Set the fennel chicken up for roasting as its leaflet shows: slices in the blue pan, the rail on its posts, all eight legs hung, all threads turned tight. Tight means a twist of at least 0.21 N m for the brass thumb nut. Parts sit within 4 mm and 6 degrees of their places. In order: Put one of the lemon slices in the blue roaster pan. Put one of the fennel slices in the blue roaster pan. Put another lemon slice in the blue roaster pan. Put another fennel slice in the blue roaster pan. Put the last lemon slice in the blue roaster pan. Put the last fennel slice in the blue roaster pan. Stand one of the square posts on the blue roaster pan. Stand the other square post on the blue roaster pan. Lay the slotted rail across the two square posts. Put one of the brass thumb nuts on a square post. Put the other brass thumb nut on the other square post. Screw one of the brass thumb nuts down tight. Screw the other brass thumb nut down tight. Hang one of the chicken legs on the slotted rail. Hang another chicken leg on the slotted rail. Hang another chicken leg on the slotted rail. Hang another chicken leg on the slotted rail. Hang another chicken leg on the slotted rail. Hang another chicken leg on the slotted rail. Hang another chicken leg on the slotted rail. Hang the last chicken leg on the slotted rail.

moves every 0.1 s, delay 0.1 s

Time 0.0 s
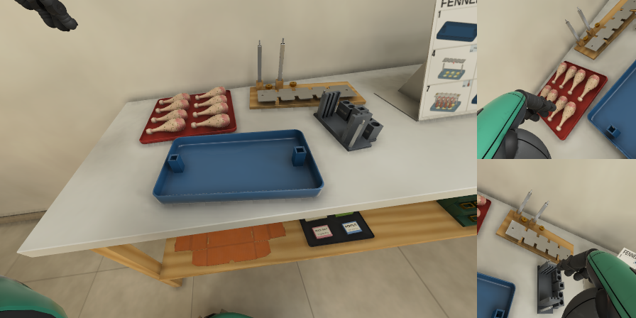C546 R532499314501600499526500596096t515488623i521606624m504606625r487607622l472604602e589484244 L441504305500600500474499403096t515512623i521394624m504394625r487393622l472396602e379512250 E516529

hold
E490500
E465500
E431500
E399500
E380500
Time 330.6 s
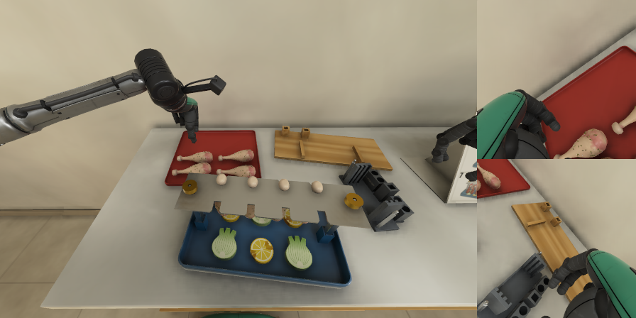C544 R606559305500600499466501594034t515522624i523572625m506571625r490540566l479539560e628527202 L470576351500600499506499400023t515479624i515426626m506456574r490459566l479461560e400537278 E500535

B449507500
B451506500
B460505500
B475503500
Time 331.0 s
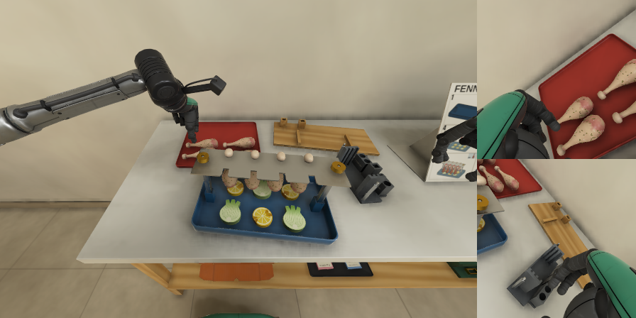C544 R606558305500600500466500594034t515522624i523572625m506571625r490540566l479539560e628528204 L470574352500600501506501400023t515479624i515426626m506456574r490459566l479461560e401537280 E500534

hold
hold
hold
hold
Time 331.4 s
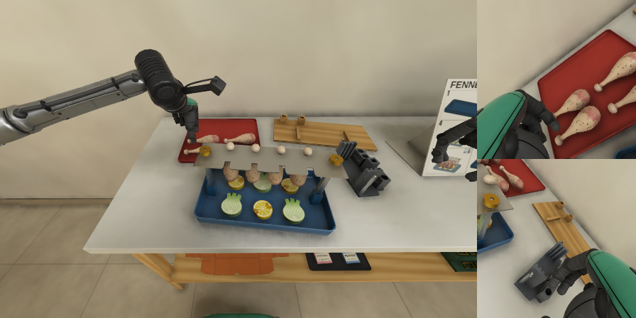C544 R606559305500600500466500594034t515522624i523572625m506571625r490540566l479539560e628527201 L470575351500600500506500400023t515479624i515426626m506456574r490459566l479461560e400537278 E500534

hold
hold
hold
hold
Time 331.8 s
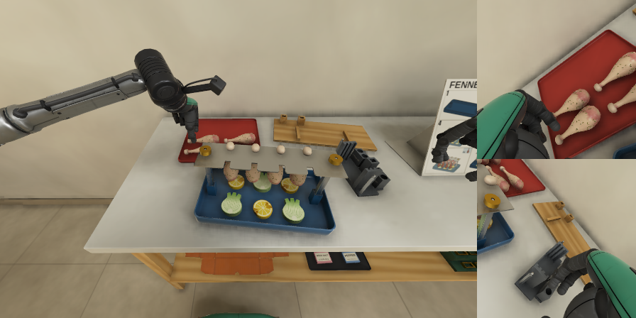C544 R606559305500600500466500594034t515522624i523572625m506571625r490540566l479539560e628527203 L470575352500600500506500400023t515479624i515426626m506456574r490459566l479461560e400537279 E500534

hold
hold
L505503507
L511508516
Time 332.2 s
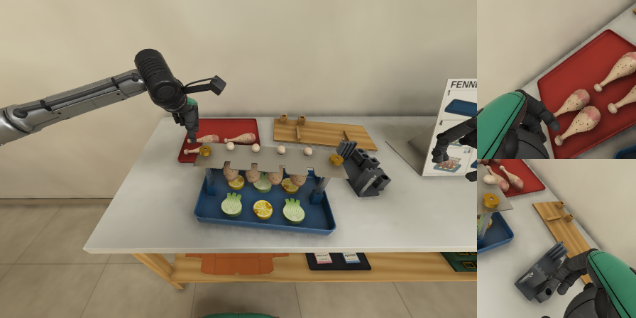C544 R606559305500600500466500594034t515522624i523572625m506571625r490540566l479539560e628527202 L470575352500600500506500400023t515479624i515426626m506456574r490459566l479461560e400537279 E500534

L518515528
L522519536
L525521540500499500500
L526522541
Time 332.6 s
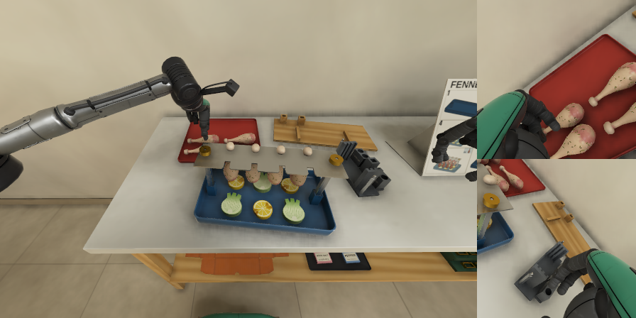C544 R606559305500600500466500594034t515522624i523572625m506571625r490540566l479539560e628527202 L477581364500600499506499400023t515479624i515426626m506456574r490459566l479461560e410539285 E500534

L526521541501499500500e545505518
L524520539e546503515
L520516531
L514511522
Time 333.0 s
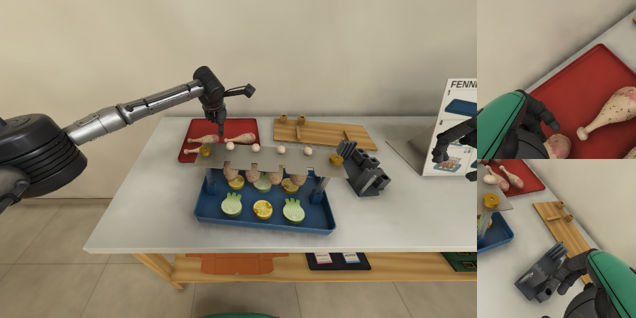C544 R606559305500600500466500594034t515522624i523572625m506571625r490540566l479539560e628527202 L488590380500600498507498400023t515479624i515426626m506456574r490459566l479461560e428542293 E500534

L507506512502499500500
hold
hold
hold
